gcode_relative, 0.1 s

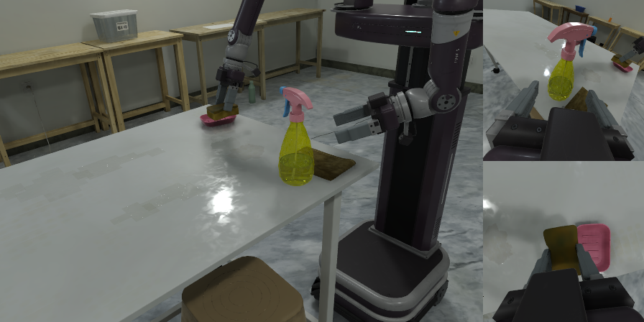R 425 -421 85, 35 -5 -94, -16 -99 -1, 50. L 467 81 150, 58 -73 -36, -78 -63 1, 94. Camera 1193 587 506, -57 -69 -45, -75 66 -5

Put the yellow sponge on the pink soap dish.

T1 G91 G1 X-6.9 Y-16.0 Z0.1 A0.0 B0.1 C-2.2 S49.1
